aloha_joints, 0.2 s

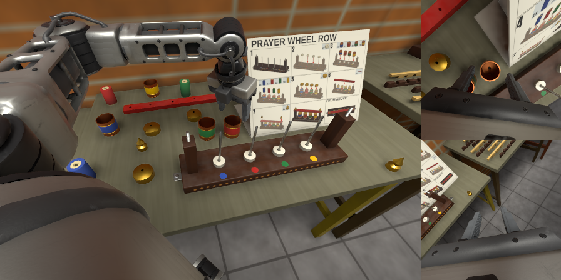R joints 84 94 -57 131 -95 71 32, 413 -339 1017, 70 10 -71, 15 -99 0, 43. L joints 87 59 -86 109 -103 82 52, 475 258 848, 26 1 -97, 1 -100 0, 69. Torso joints 299. Base. Head 38 47. Camera 103 50 1172, 54 43 -73, 62 -78 0
[1.514, 1.023, -1.507, 1.902, -1.799, 1.433, 0.904, 0.63, 1.462, 1.634, -1.003, 2.278, -1.659, 1.231, 0.553, 0.40, 0.299, 0.000, 0.000, 0.000, 0.668, 0.812]

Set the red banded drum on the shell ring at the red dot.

[1.501, 1.019, -1.513, 1.899, -1.811, 1.420, 0.907, 0.63, 1.463, 1.631, -1.002, 2.278, -1.660, 1.233, 0.555, 0.40, 0.299, 0.000, 0.000, 0.000, 0.668, 0.811]
